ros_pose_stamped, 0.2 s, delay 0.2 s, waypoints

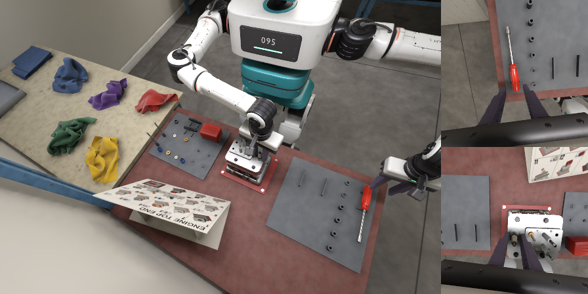R 423 95 177, 0 0 -100, -11 -99 0, 28. L 342 507 122, 0 0 -100, 5 -100 0, 44. Base. Camera 724 209 866, -35 -34 -88, -47 87 -15
right_pose: {position: {x: 0.4230, y: 0.0949, z: 0.1769}, orientation: {x: -0.998, y: 0.056, z: 0.002, w: 0.000}}
right_gripper: {position: 0.0276}
left_pose: {position: {x: 0.3418, y: 0.5067, z: 0.1217}, orientation: {x: 1.000, y: 0.026, z: 0.001, w: 0.001}}
left_gripper: {position: 0.0439}
base: {forward: 0.0000, left: 0.0000, turn_left: 0.000}

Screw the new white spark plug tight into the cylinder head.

right_pose: {position: {x: 0.4229, y: 0.0954, z: 0.1764}, orientation: {x: -1.000, y: 0.004, z: 0.002, w: 0.000}}
right_gripper: {position: 0.0000}
left_pose: {position: {x: 0.3421, y: 0.5058, z: 0.1207}, orientation: {x: 1.000, y: 0.026, z: 0.001, w: 0.001}}
base: {forward: -0.0001, left: 0.0002, turn_left: -0.001}
